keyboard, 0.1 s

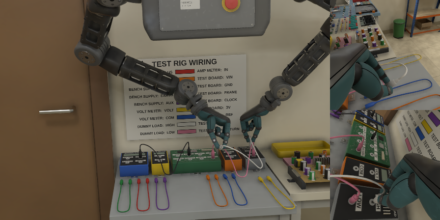R 298 516 1663, -1 100 2, -93 -2 37, 0, tips 15 37 124, 16 53 126, 7 45 64, -10 42 57. L 166 471 1466, 1 86 -50, -100 -1 -4, 0, tips 15 -35 124, 16 -56 126, 6 -45 62, -10 -43 56. Base. Camera 610, -1 23 97, 100 4 0

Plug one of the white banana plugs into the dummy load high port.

L> x1
